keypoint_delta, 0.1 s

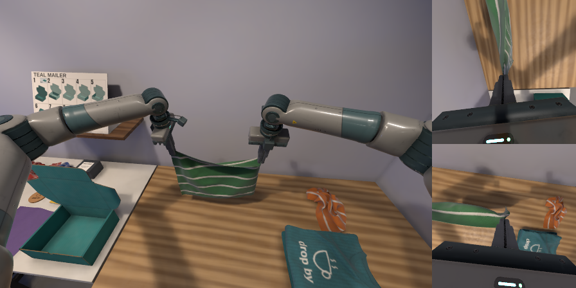R 185 463 522, 4 97 25, 99 0 -13, 2. L -189 464 575, 2 97 23, -13 23 -96, 2. Base. Head 8 36. Camera 1674, 0 59 81, 100 0 0

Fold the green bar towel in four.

R500500500505500499496500500 L500500500500499504499501496 B500500500
